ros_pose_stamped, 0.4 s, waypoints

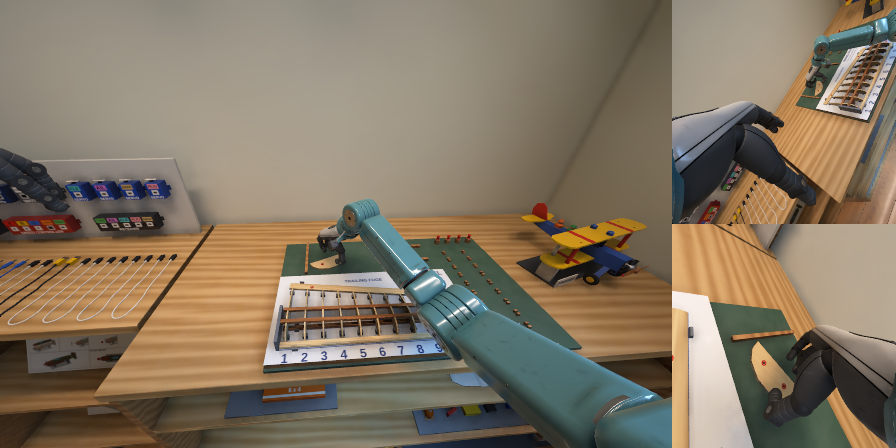R 691 -187 35, 0 0 -100, 95 32 0, 33, tips 15 13 109, 15 80 110, 6 44 74. L 478 257 368, 0 0 -100, -76 65 0, 96, tips 15 12 123, 21 -106 124, 4 -106 125. Base. Head -19 32. Camera 176 -29 489, 81 -27 -52, -32 -95 0
right_pose: {position: {x: 0.6914, y: -0.1875, z: 0.0345}, orientation: {x: -0.583, y: -0.812, z: 0.001, w: 0.001}}
right_gripper: {position: 0.0334}
right_thumb: {thumb_x: 0.0151, thumb_y: 0.0134, thumb_z: 0.1092}
right_index: {index_x: 0.0152, index_y: 0.0800, index_z: 0.1104}
right_middle: {middle_x: 0.0063, middle_y: 0.0435, middle_z: 0.0745}
left_pose: {position: {x: 0.4776, y: 0.2569, z: 0.3682}, orientation: {x: 0.420, y: -0.907, z: 0.000, w: 0.000}}
left_gripper: {position: 0.0960}
left_thumb: {thumb_x: 0.0152, thumb_y: 0.0120, thumb_z: 0.1231}
left_index: {index_x: 0.0212, index_y: -0.1057, index_z: 0.1242}
left_middle: {middle_x: 0.0041, middle_y: -0.1062, middle_z: 0.1253}
base: {forward: 0.0000, left: 0.0000, turn_left: 0.000}
head: {pan: -0.328, tilt: 0.551}

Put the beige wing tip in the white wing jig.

right_pose: {position: {x: 0.6901, y: -0.1849, z: 0.0286}, orientation: {x: -0.582, y: -0.813, z: 0.000, w: 0.002}}
right_gripper: {position: 0.0337}
right_thumb: {thumb_x: 0.0155, thumb_y: 0.0136, thumb_z: 0.1093}
right_index: {index_x: 0.0151, index_y: 0.0800, index_z: 0.1099}
right_middle: {middle_x: 0.0063, middle_y: 0.0435, middle_z: 0.0746}
left_pose: {position: {x: 0.4776, y: 0.2568, z: 0.3681}, orientation: {x: 0.420, y: -0.907, z: 0.000, w: 0.000}}
base: {forward: -0.0001, left: -0.0001, turn_left: 0.000}
head: {pan: -0.326, tilt: 0.551}
